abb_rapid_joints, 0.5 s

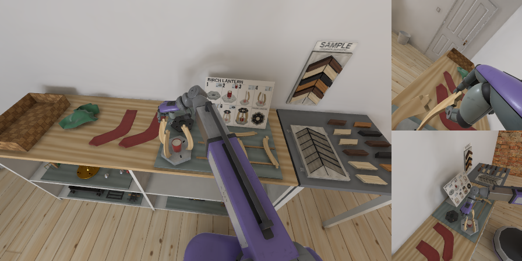R joints -23 93 135 52 -75 -72, 594 408 253, -4 30 -95, 1 95 30, 9, tips 15 24 122, 15 65 122, 7 32 70, -8 29 64, -17 31 57. Torso joints 695. Base. Head 7 49. Camera 34 181 852, 65 8 -75, 12 -99 0
MoveAbsJ [-23.1,93.4,135.1,51.6,-74.9,-71.5], vmax, fine, tool0;
g_MoveTo 9.4;
Set_thumb [15.2,24.1,121.8];
Set_index [15.4,64.5,122.4];
Set_middle [7.0,32.4,69.9];
Set_ring [-8.2,28.5,64.1];
Set_little [-17.4,30.7,56.7];
Set_torso [694.5];
Set_base [0.0,0.0,0.0];
Set_head [6.7,48.7];

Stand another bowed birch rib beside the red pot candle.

MoveAbsJ [-23.2,93.3,130.7,51.6,-74.9,-71.5], vmax, fine, tool0;
g_MoveTo 0.0;
Set_thumb [16.1,33.3,119.7];
Set_index [16.6,55.9,120.6];
Set_middle [7.0,32.2,70.2];
Set_ring [-8.3,28.9,63.4];
Set_little [-16.6,30.8,57.3];
